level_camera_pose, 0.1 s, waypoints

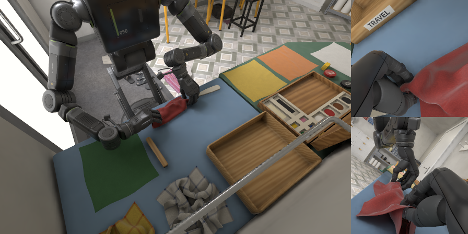R -100 622 437, 55 72 43, 56 -70 44, 0, tips 15 39 126, 21 52 126, 4 50 127, -13 47 122, -28 49 109. L 46 649 546, 0 100 0, -69 0 72, 4, tips 16 -40 122, 21 -57 125, 4 -59 125, -13 -54 122, -28 -56 109. Base. Camera 663, -2 82 57, 100 2 0
R475655359555572543556430544000t500500500i500500500m500500500r500500500l500500500 L511662387500600500431500572004t500500500i500500500m500500500r500500500l500500500 B500500500

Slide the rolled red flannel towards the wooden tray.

R475654359555571544556430544000t501517494i499489496m501493496l500501500 L512661386500600501431500572000t500495499i500504499m500502499 B501499500
